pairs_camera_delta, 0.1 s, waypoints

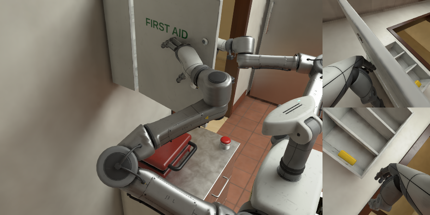R 208 -267 1420, -45 43 78, -67 -74 2, 61, tips 13 19 134, 25 97 135, 6 96 135, -12 97 131. L 50 -154 949, -42 4 91, 30 95 9, 104, tips 9 10 133, 22 -112 135, 6 -113 135, -11 -113 131. Camera 2098, 0 -80 -60

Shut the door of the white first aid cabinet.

R: position x=+1 y=-1 z=+1 rotation rx=+0.0 ry=+0.0 rz=+0.1 grip=+36 thumb thumb_x=-4 thumb_y=-27 thumb_z=-1 index index_x=-1 index_y=+9 index_z=+0 middle middle_x=+0 middle_y=+14 middle_z=+0 ring ring_x=+0 ring_y=+13 ring_z=+0 | L: position x=+52 y=-50 z=+67 rotation rx=-0.6 ry=-0.1 rz=+0.0 index index_x=+3 index_y=-1 index_z=+0 middle middle_x=+0 middle_y=+0 middle_z=+0
